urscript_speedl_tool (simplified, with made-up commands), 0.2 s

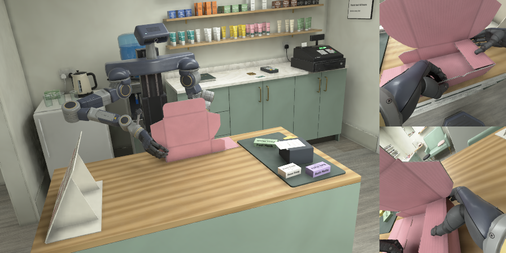R -169 620 1406, 89 44 12, 5 18 -98, 96, tips 14 -8 123, 22 104 125, 4 104 126, -13 105 122, -28 103 103. L -46 642 1559, -58 81 -7, -25 -10 96, 0, tips 19 -40 122, 23 -52 124, 5 -54 123, -12 -54 121, -26 -53 109. Base. Camera 1555, -3 35 93, 100 8 0

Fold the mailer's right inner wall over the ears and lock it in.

right: speedl(in_tool([-0.016, 0.001, -0.032, -0.59, -0.25, 0.26]), a=5)
right: rq_move(6)
right: set_thumb([0.000, 0.000, 0.000])
right: set_index([-0.004, 0.006, -0.003])
right: set_middle([0.000, 0.000, 0.000])
right: set_ring([0.000, 0.000, 0.000])
right: set_little([0.000, 0.000, 0.000])
left: speedl(in_tool([0.000, 0.000, 0.000, 0.00, 0.00, 0.00]), a=5)
left: rq_move(255)
left: set_thumb([0.000, 0.000, 0.000])
left: set_index([0.000, 0.000, 0.000])
left: set_middle([0.000, 0.000, 0.000])
left: set_ring([0.000, 0.000, 0.000])
left: set_little([0.000, 0.000, 0.000])
set_base([0.000, 0.000, 0.00])
